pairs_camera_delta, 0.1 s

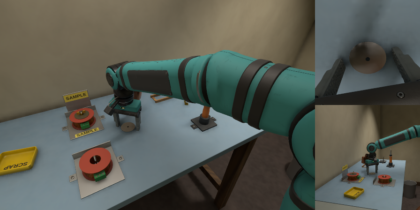R -121 84 724, 0 81 59, -97 -15 21, 78. Camera 506, 0 -81 -58

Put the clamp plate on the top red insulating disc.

position x=-1 y=+0 z=-1 grip=-26
